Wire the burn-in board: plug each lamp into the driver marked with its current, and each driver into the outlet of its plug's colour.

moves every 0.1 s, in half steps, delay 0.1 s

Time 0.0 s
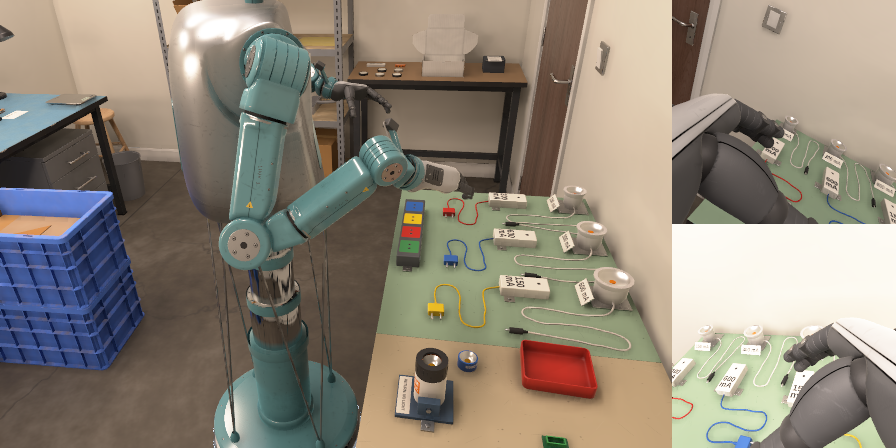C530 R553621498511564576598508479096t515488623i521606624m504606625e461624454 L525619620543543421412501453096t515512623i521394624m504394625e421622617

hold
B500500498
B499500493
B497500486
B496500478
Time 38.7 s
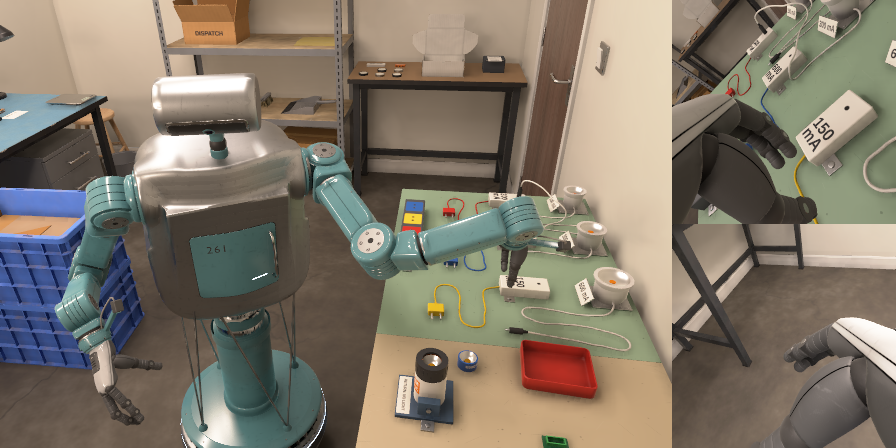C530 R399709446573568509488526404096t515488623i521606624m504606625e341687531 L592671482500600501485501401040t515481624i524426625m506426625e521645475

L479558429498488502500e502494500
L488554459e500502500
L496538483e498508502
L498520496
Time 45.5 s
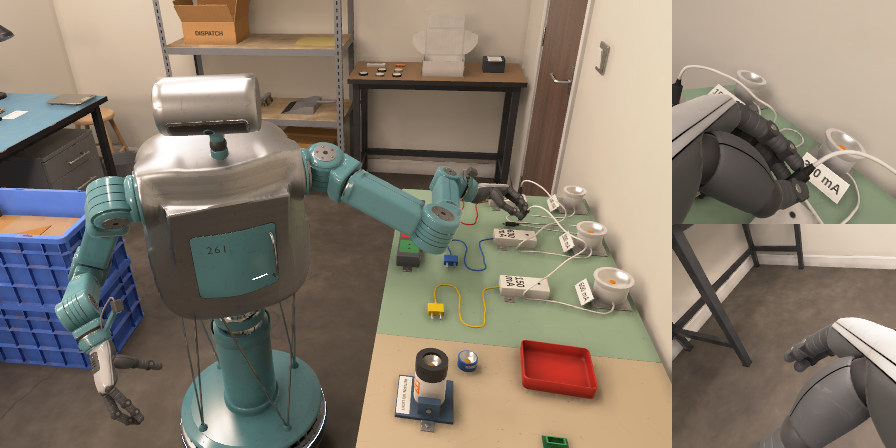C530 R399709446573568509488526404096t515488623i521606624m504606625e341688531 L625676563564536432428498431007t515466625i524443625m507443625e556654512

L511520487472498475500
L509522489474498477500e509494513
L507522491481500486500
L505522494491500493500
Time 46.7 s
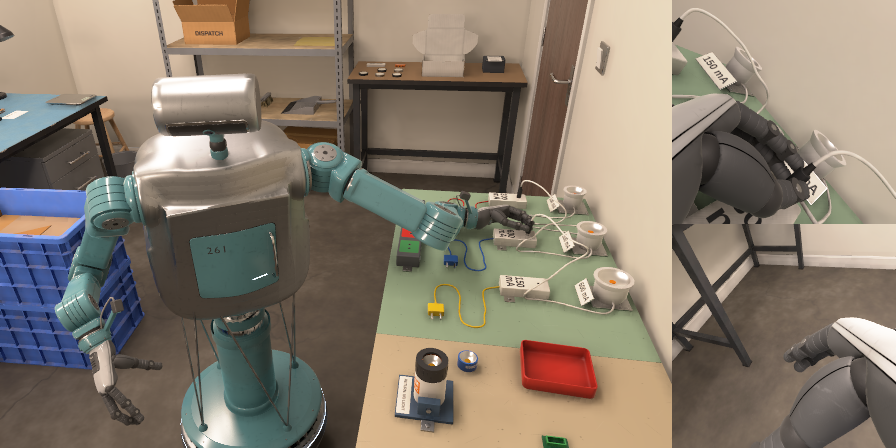C530 R399709446573568510488526404096t515488623i521606624m504606625e341688531 L628683560568508428428497431007t516466625i524443625m507444625e558655516

hold
hold
L500506498500500502500t500477491
hold
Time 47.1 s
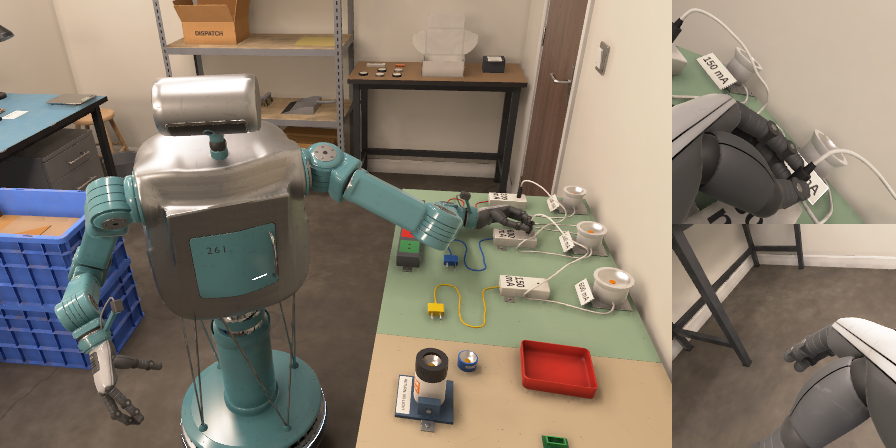C530 R399709446573568510488526404096t515488623i521606624m504606625e341688531 L628684560568509428428497431007t517466625i524443625m507444625e558655516

L498506500
L498504502
L498504500
L498506496
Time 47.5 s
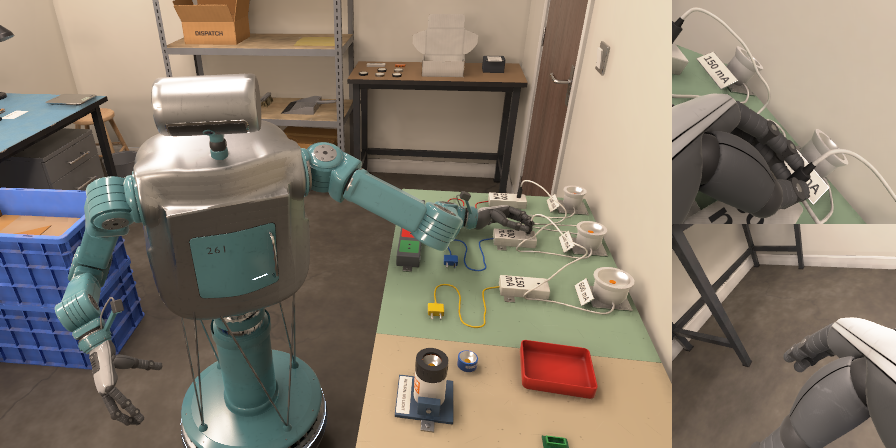C530 R399709446573568510488526404096t515488623i521606624m504606625e341688531 L628684560568509428428497431007t516466625i524443625m507444625e558655516

L500506496
L502506498
L502506500500500504500
L498508500
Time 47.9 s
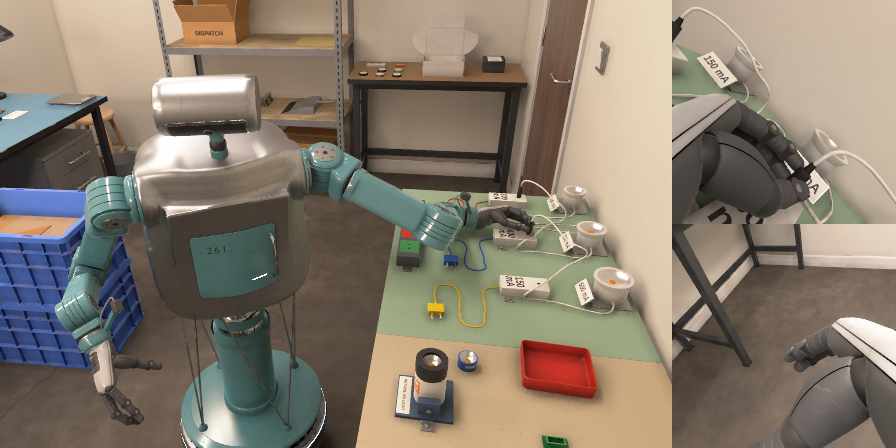C530 R399709446573568509488526404096t515488623i521606624m504606625e341688531 L628684560568509428428497431007t516466625i524443625m507444625e557655516

L498508500502500504500
L498510500
hold
hold
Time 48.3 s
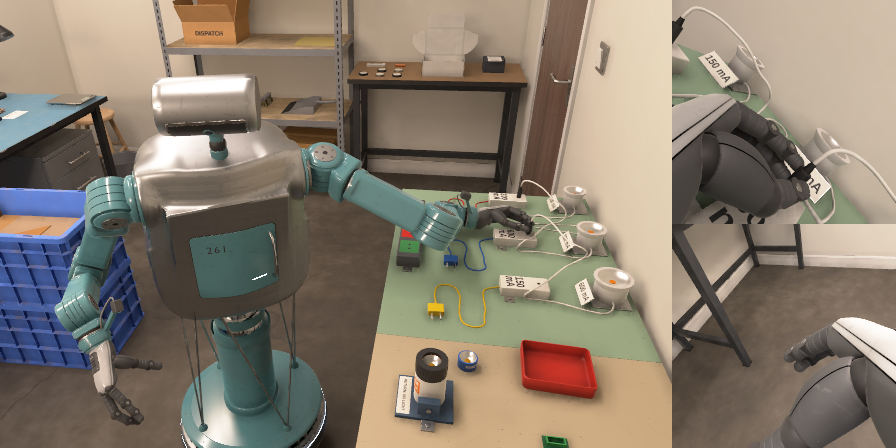C530 R399709446573568510488526404096t515488623i521606624m504606625e341688531 L628684560568510428428496431007t517465625i524443625m507444625e557655515

L500506498t499477491i497511496
L500504498500500500500
L500502498
hold
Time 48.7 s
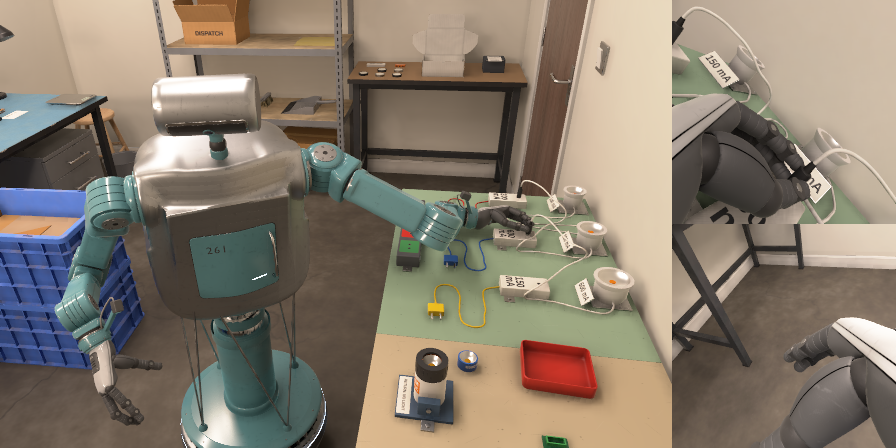C530 R399709446573568510488526404096t515488623i521606624m504606625e341688531 L628684560569510428428496431007t516465625i524443625m507444625e557655515

L500502498500500500500
hold
hold
Lt499483494i499508497m499509496
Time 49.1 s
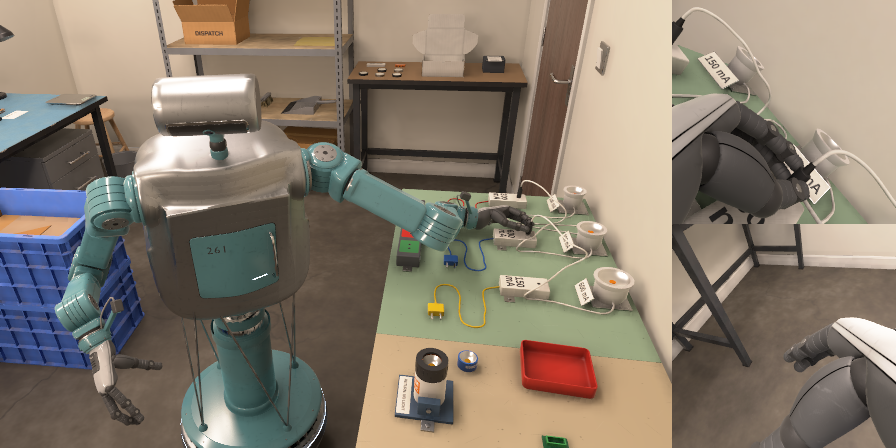C530 R399709446573568509488526404096t515488623i521606624m504606625e341688531 L628684560569509428428496431007t516465625i523443625m507444625e557655515

Lt499494498i500503499m500503499
Lt500501500i500499500m500499500
Lt500501500m500499500
Lt500501500i499498500m500498500
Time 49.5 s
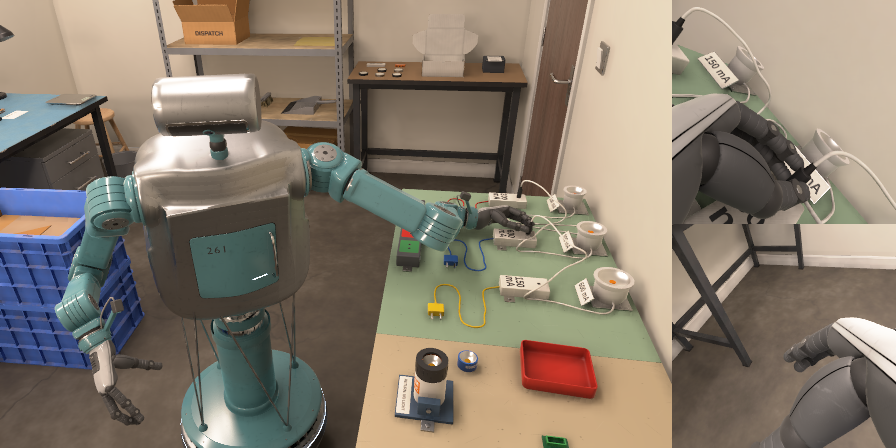C530 R399709446573568509488526404096t515488623i521606624m504606625e341688531 L628684560569509428428496431010t516467625i524442625m507443625e557655515

Lt500502500i500497500m500498500
Lt500505500i500494500m500494500
Lt499510499i500489500m500488500
hold
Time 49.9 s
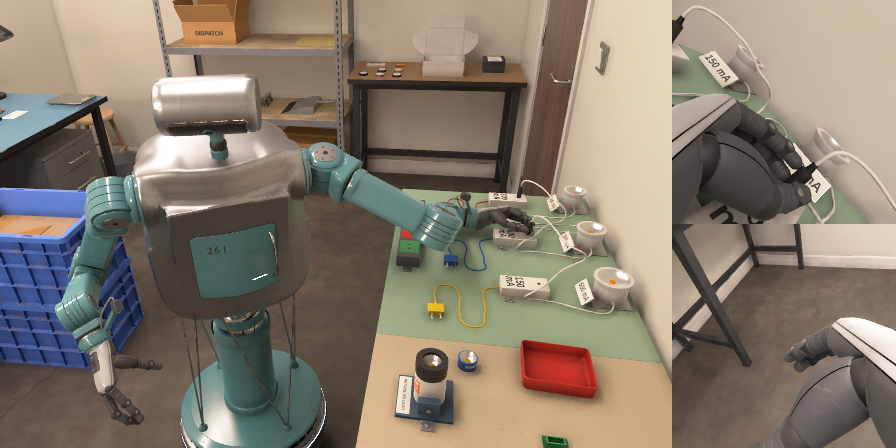C530 R399709446573568509488526404096t515488623i521606624m504606625e341688531 L628684560569510428428496431018t516471625i523437625m507438625e557655515

Lt499505500i500494500
hold
hold
hold
L500492500507500507500
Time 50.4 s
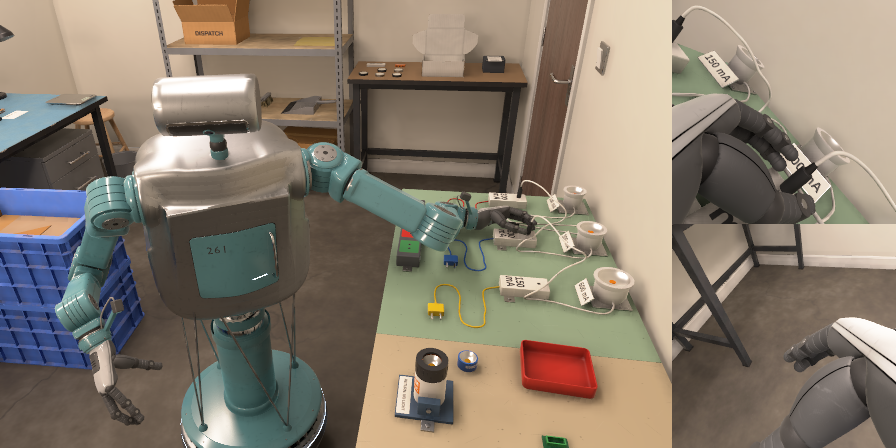C530 R399709446573568509488526404096t515488623i521606624m504606625e341688531 L628684560569510428428496431033t515478625i523430625m507429625e557655515

L500486500517500514500
L500484498526500523500
L500486496529502527500e490492477
L502486496533500530500e490492477
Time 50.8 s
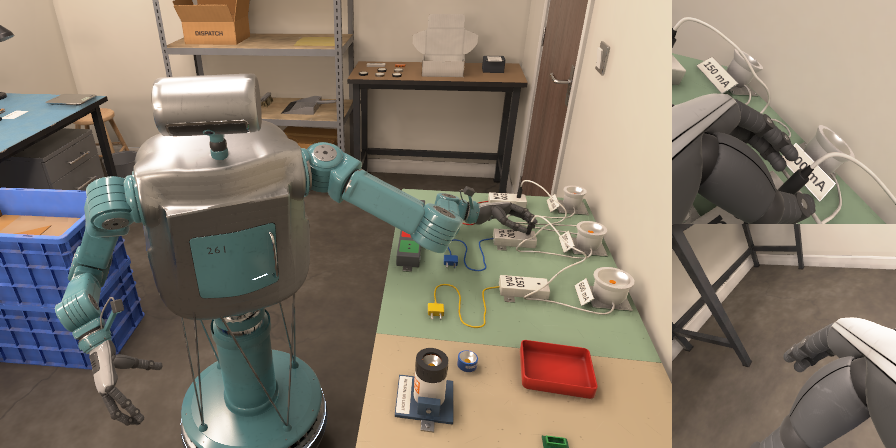C530 R399709446573568509488526404096t515488623i521606624m504606625e341688531 L628683560566527430428497431033t515478625i523430625m507429625e556654511

L502486496533500530500
L502486496533500532500
L504488496533500532500
L504488496535500530500
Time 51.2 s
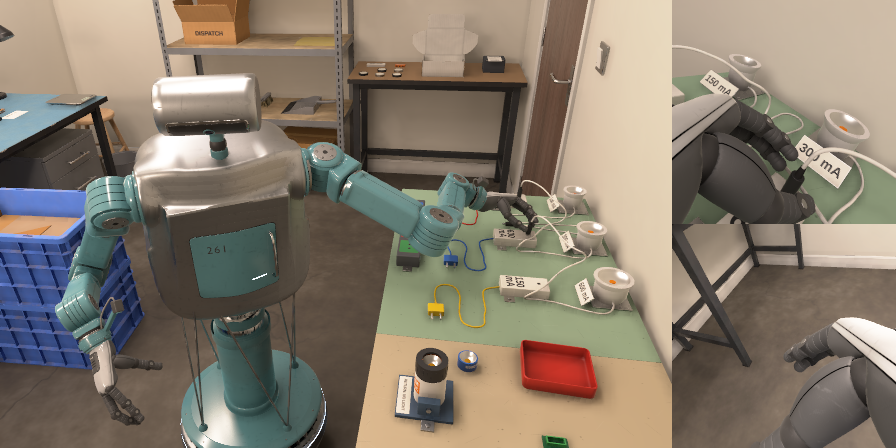C530 R399709446573568510488526404096t515488623i521606624m504606625e341687531 L628681559557556440428497430033t515478625i523430625m507429625e554654507

L505490494533502530500
L505490492533502532500
L505490492533502532500
L505490492533500530500
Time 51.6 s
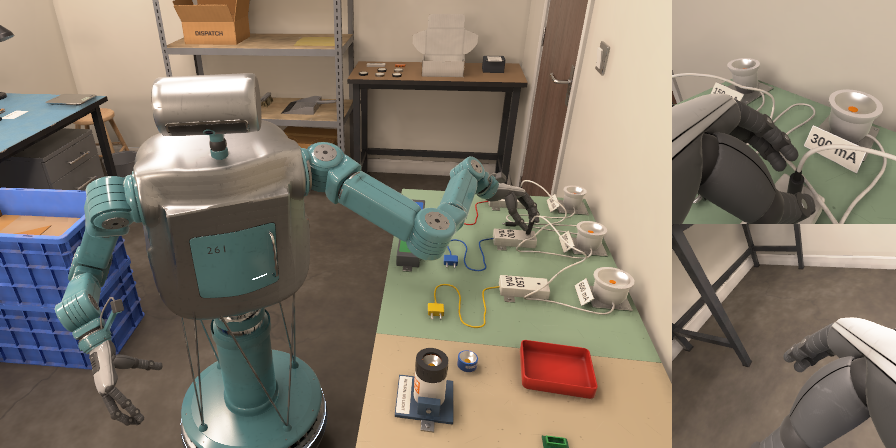C530 R399709446573568509488526404096t515488623i521606624m504606625e341687531 L629680559541580456428499430033t515478625i523430625m507429625e552654505

L505492494533500530500
L505494494533502532500
L505496494533502532500
L505496494533502532500
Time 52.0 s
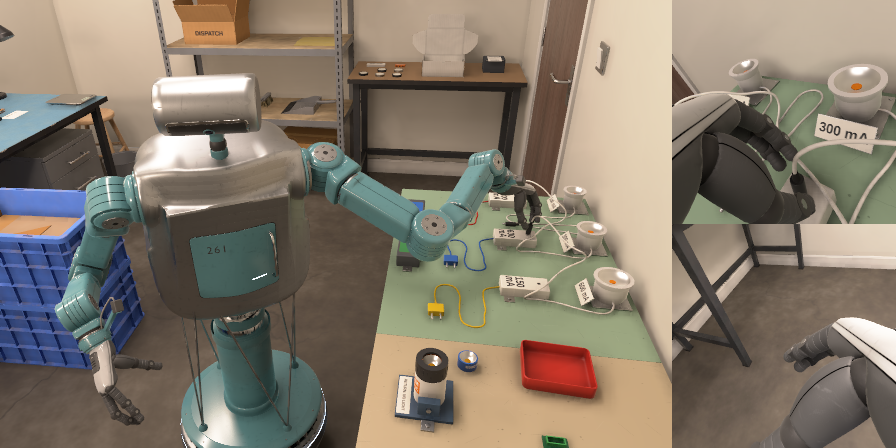C530 R399709446573568509488526404096t515488623i521606624m504606625e341687531 L629679558521595477428499431033t515478625i523430625m507429625e552655505

L505498494533500530500
L505500494526500523500
L505502494518502516500
L502500498509502509500
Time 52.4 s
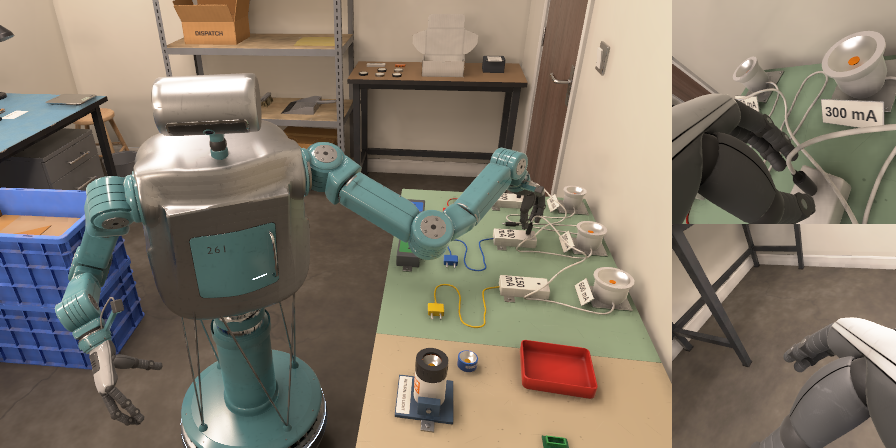C530 R399709446573568510488526404096t515488623i521606624m504606625e341687531 L629678558503600498428500431033t515478625i523430625m507429625e553656507

hold
hold
hold
L502500498t500493500i500505500m500505500
L504498498
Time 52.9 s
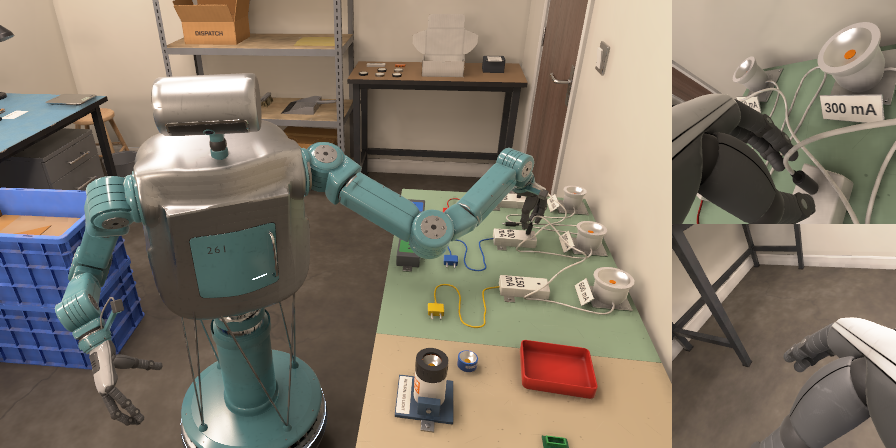C530 R399709446573568509488526404096t515488623i521606624m504606625e341687531 L629679558500600500427500431031t515476625i523430625m507430625e553656507

L504498498t500494500m500505500
Lt500494500i500505500m500505500
Lt500495500i500505500m500505500
Lt500495500i500505500m500505500
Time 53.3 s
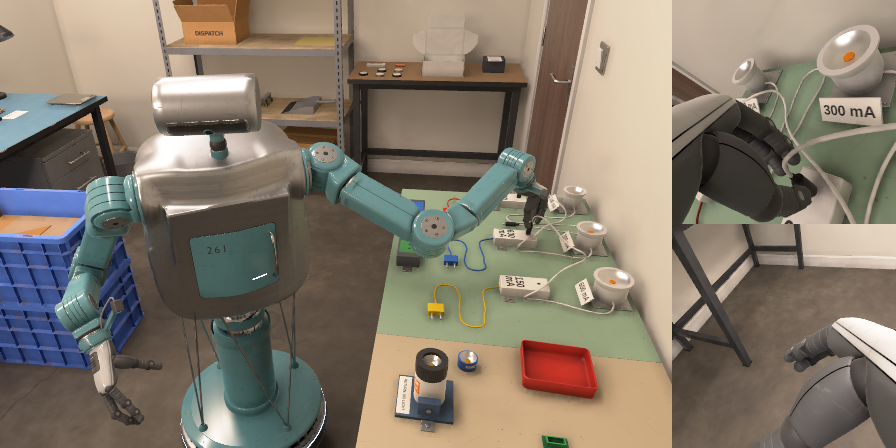C530 R399709446573568509488526404096t515488623i521606624m504606625e341687531 L630678558500600500427500432016t515468625i523437625m507437625e553655507

Lt500495500i500505500m500505500
Lt500495500i500505500m500505500
Lt500494500i500505500m500505500
Lt500494500i500505500m500505500
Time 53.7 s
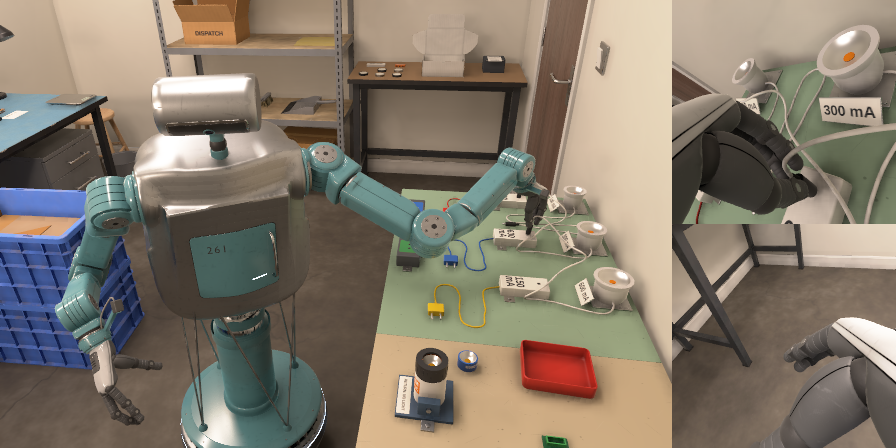C530 R399709446573568509488526404096t515488623i521606624m504606625e341687531 L630678558500600500427500432005t515463625i524443626m507443625e553655507

Lt500499499i500505500m500505500
Li500505500m500501500
L500502502t500493498i500501499m499503498
L498504502t500488497i499502499m499503498
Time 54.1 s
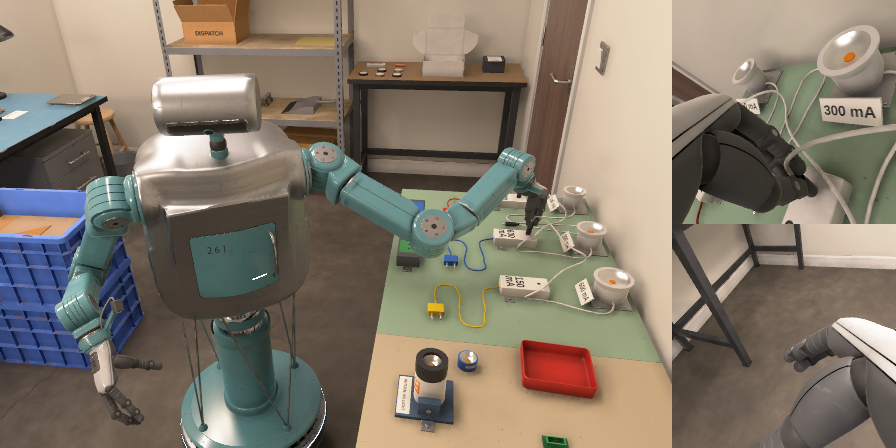C530 R399709446573568510488526404096t515488623i521606624m504606625e341687531 L630678558500600500427500432001t515462625i524447626m507445626e553655507

L496506502
L496510500i499503498m500504498
L498516500t500491497i499505498m500505498
L500520500t501490497
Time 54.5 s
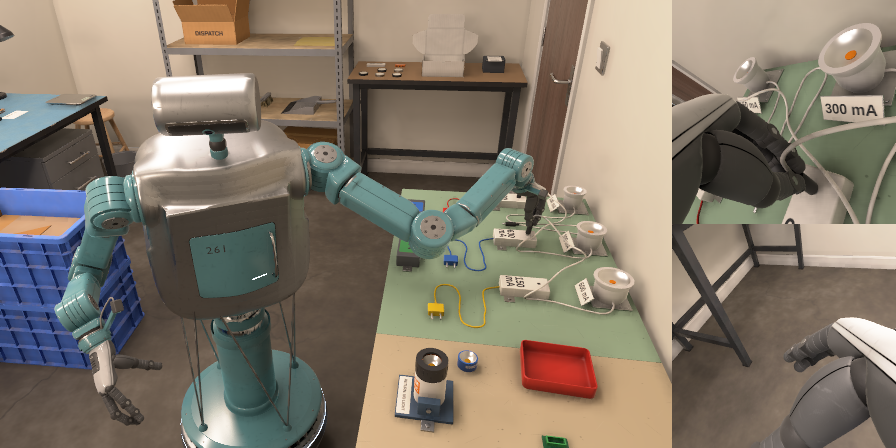C530 R399709446573568510488526404096t515488623i521606624m504606625e341687531 L629679558501600501427501431000t515458624i524445626m506444626e553656507

L500524498t501489496i499506498m500506497
L500526496
L501528494
L501528494
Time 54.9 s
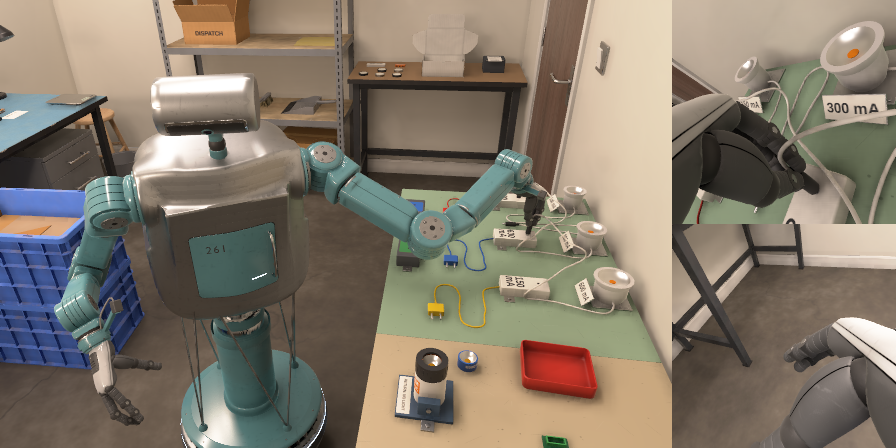C530 R398709446573567510488526404096t515488623i521606624m504606625e341687531 L629679559501600501427502431000t516456623i525444626m507443626e553657507

hold
hold
hold
L501530494
L501534494
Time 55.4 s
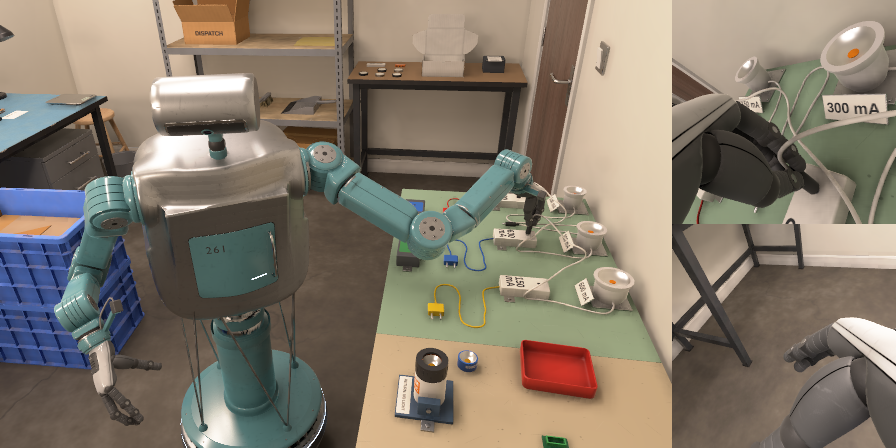C530 R398709446573567510488526404096t515488623i521606624m504606625e341687531 L629679559502600501427502431000t516456623i525444626m507443626e552657507

hold
L503536492
hold
hold
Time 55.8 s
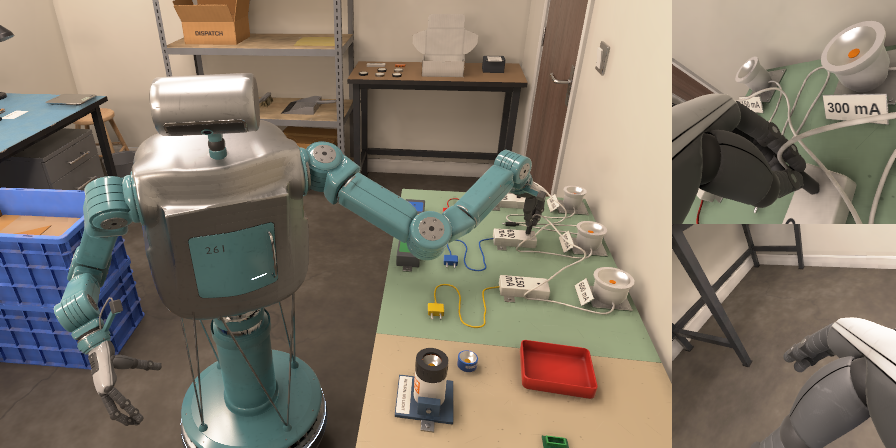C530 R398709446573567510488526404096t515488623i521606624m504606625e341687531 L629679559502600501428502431000t516455623i525444626m507443626e552657507

hold
L501538494
L501540494
L503542492
L503544492
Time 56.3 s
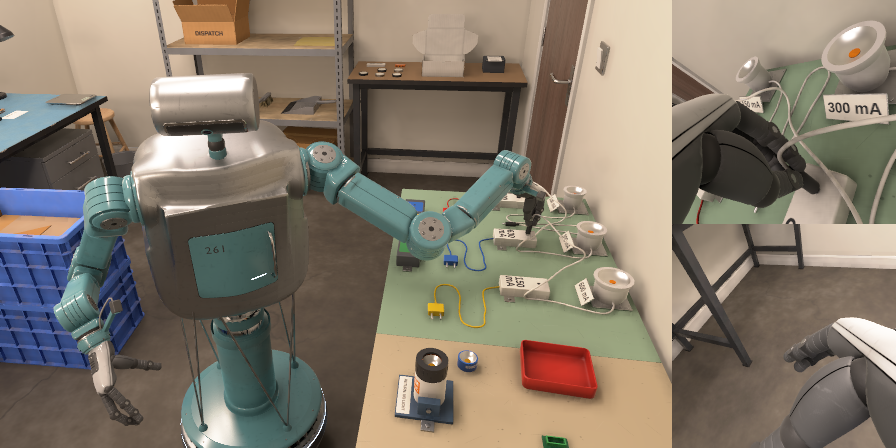C530 R398709446573567510488526404096t515488623i521606624m504606625e341687531 L629679559502600501428503431000t515455623i525444626m507443626e552657507

hold
Lt500496499i498505498m499505498
hold
hold
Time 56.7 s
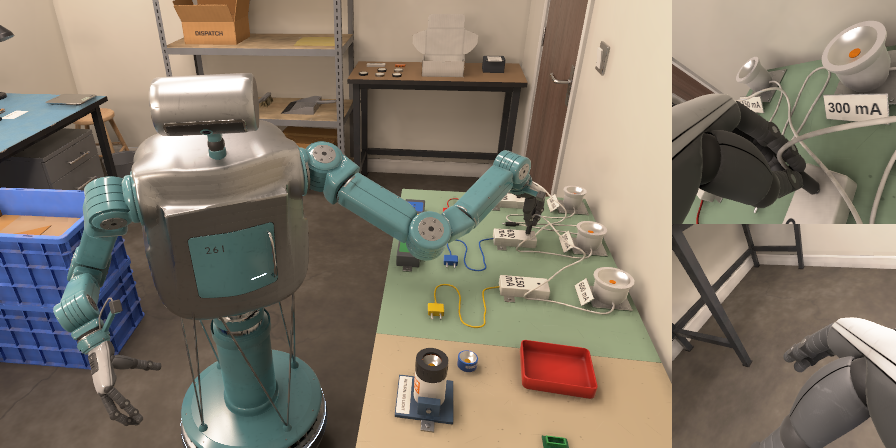C530 R398709445573567510488526404096t515488623i521606624m504606625e341687531 L629679559503600501428503431000t515455623i524444626m506443626e552657507

hold
hold
L503546492
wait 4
L501526492t501499500i499503499m500503498
L501508492t501508501i500496500m501496499
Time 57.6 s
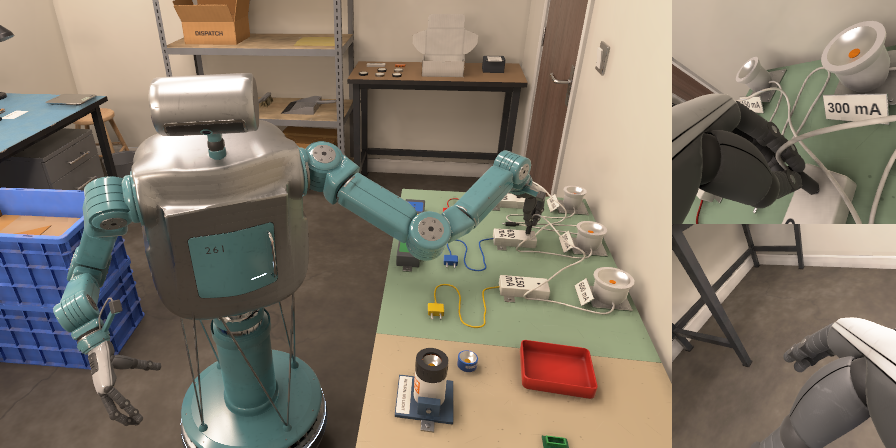C530 R398709445573567510488526404096t515488623i521606624m504606625e341688531 L629679559503600501428503431000t514455623i524444626m506443626e552657507

L503504494t501519502i501488500m501489500
L502504496t500521501i501486500m501486500
L500502498t500519501i499487500
L500498500t500509500i499494500
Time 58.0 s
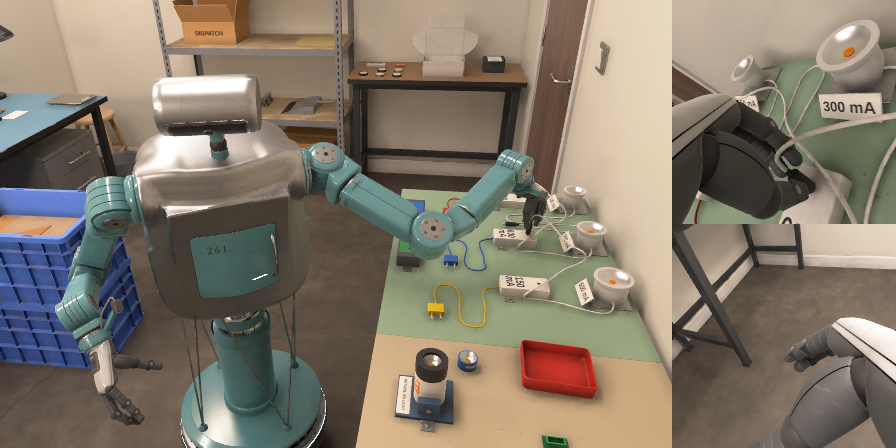C530 R399709446573568509488526404096t515488623i521606624m504606625e341688531 L629680558500600500427500432025t515472624i525432625m507432625e553656507

L500496500t500503500
L500496500i500501500
L500496500t500499500
hold
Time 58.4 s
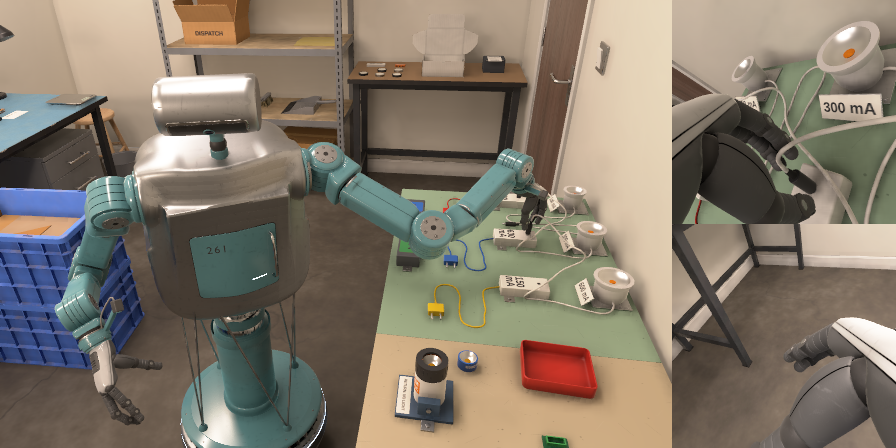C530 R399709446573568509488526404096t515488623i521606624m504606625e340687531 L629679558500600500427500432034t515478624i524429625m507429625e553656507

hold
L500500500
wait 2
L504500502t500495500i500505500m500505500
L506500505
Lt500495500i500505500m500505500
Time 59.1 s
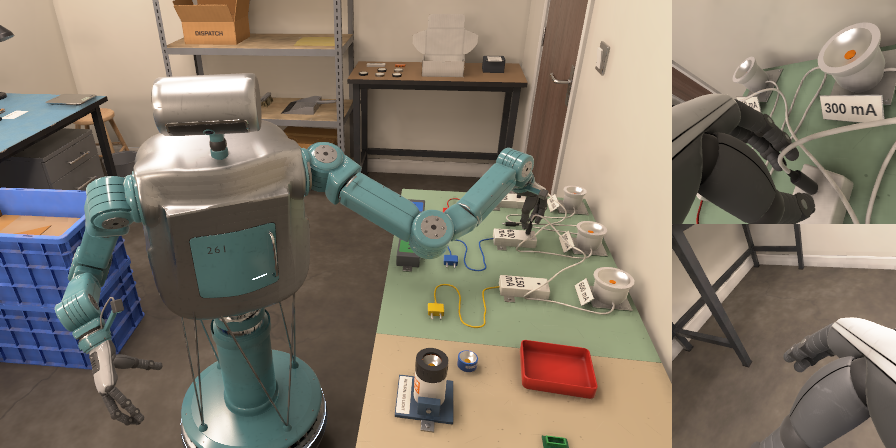C530 R399709446573568509488526404096t515488623i521606624m504606625e341687531 L629678558500600500427500432029t515475624i524432626m507431625e553656508

Lt500495500i500505500m500505500
Lt500496500i500505500m500505500
Lt500496500i500506500m500505500
Lt500495500i500506500m500505500
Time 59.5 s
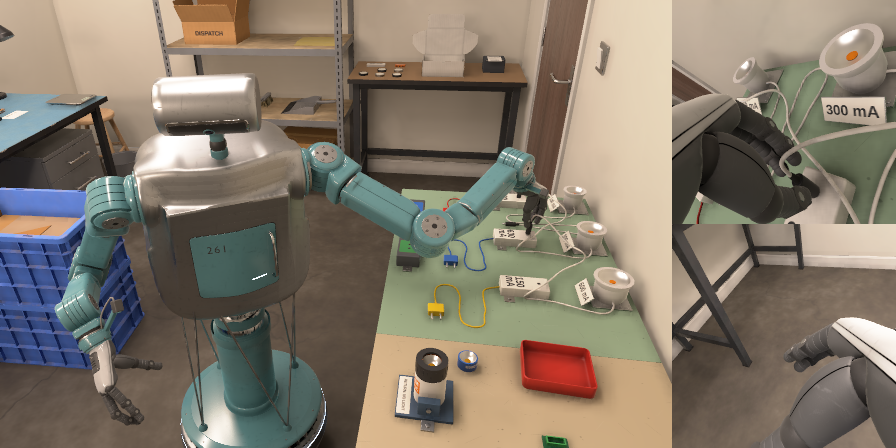C530 R399709446573568509488526404096t515488623i521606624m504606625e341687531 L630678559500600500427500432017t515470624i524438626m507437625e554655508

Li500506500m500505500
Lt500495500i500506500m500505500
Lt500495500i500506500m500505500
Lt500495500i500506500m500505500
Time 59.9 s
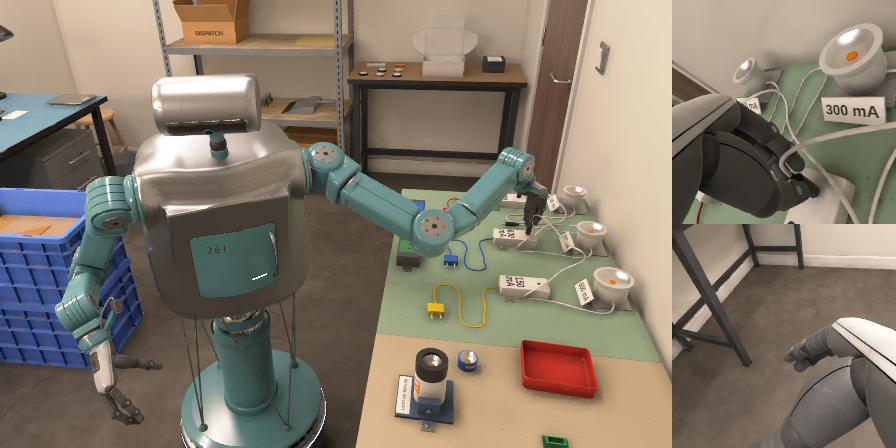C530 R399709446573568509488526404096t515488623i521606624m504606625e341687531 L630678559500600500427500432005t515464625i524445626m507443625e553656508

Lt500495500m500506500
Lt500498499m499502499
Lt500492498i498506498m499505498
L498502498t501487496i498508497m499507496
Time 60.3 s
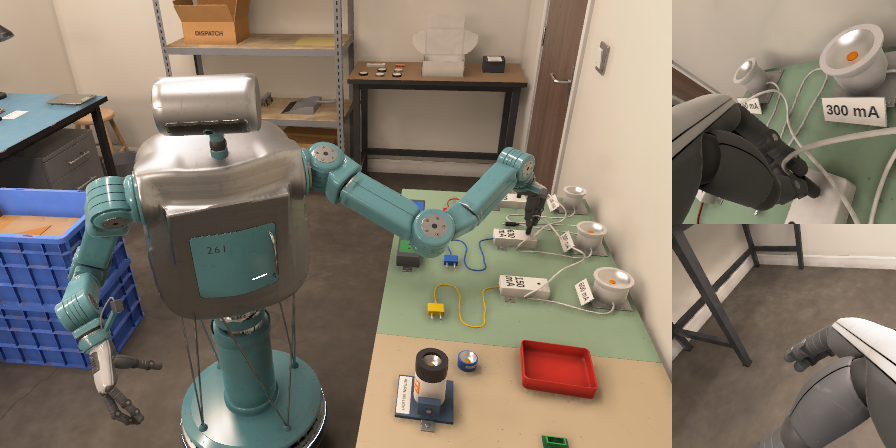C530 R399709446573568509488526404096t515488623i521606624m504606625e341687531 L630678559500600500427500432000t515462625i525449626m507446626e554655508

L496502498t501486496i498508497m500508497
L496506496
L498512496
L498518496m499508496
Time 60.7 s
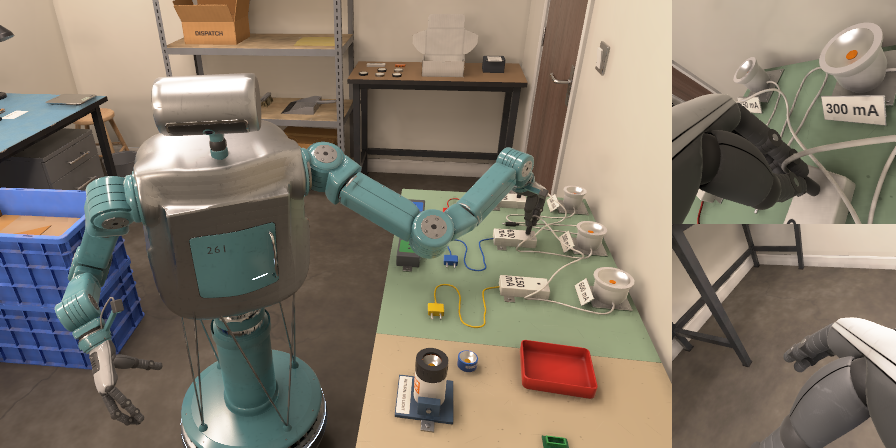C530 R399709446573568509488526404096t515488623i521606624m504606625e341687531 L629678559500600501427501431000t516460625i525451625m507446627e553656508

L500526498
L500532496
L500532496
L502532496
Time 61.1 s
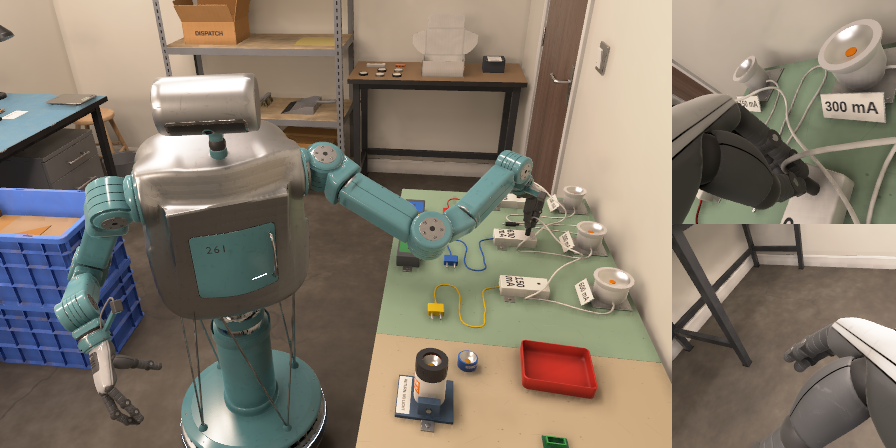C530 R398709446573567510488526404096t515488623i521606624m504606625e341687531 L629680559501600501427502431000t515460625i525452625m507446626e552657507

L502532496
Lt501492497i498502499m499506497
hold
hold
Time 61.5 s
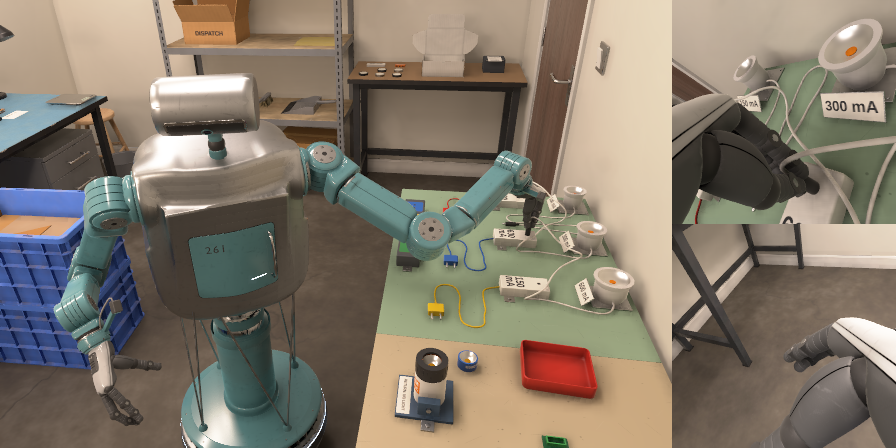C530 R398709445573567510488526404096t515488623i521606624m504606625e341687531 L629680559502600501427502431000t514461624i524452625m506446626e552657507

L502532496
hold
L502528496
L502520496
L502512498
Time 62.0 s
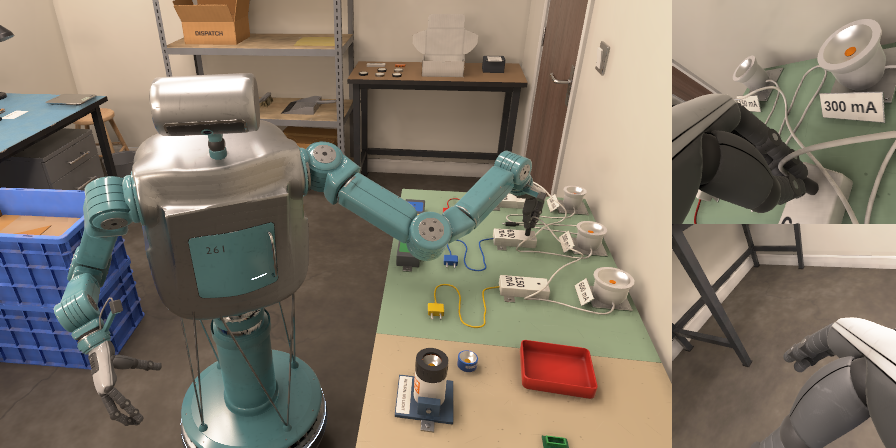C530 R399709446573567510488526404096t515488623i521606624m504606625e341688531 L629680558501600501427501431000t514461624i524452625m506446626e552657507

L502504498
L502498498t502490497i499504498m500507497
L502496498
L502494498t502488496i498505498
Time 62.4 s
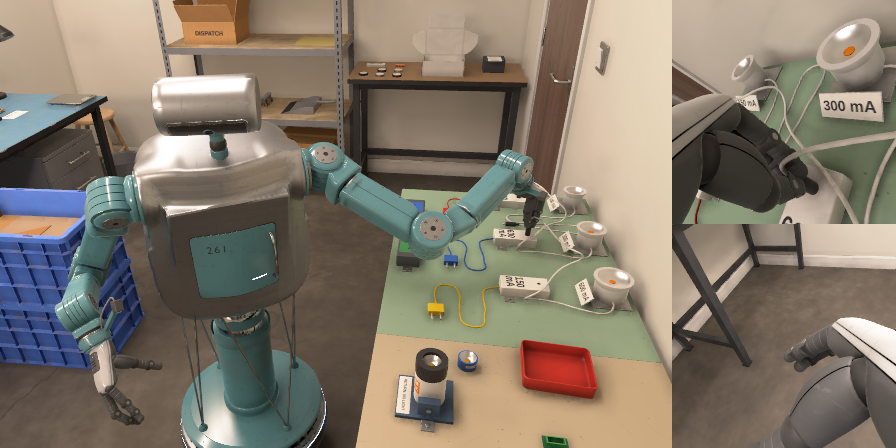C530 R399709446573568509488526404096t515488623i521606624m504606625e341688531 L629680558500600500427500431000t514461624i524451625m506446626e553657507

hold
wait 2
Lt501496498i500499500m500502497
Lt501510500i502486502m500490499
Lt501519500i501479501m500482499
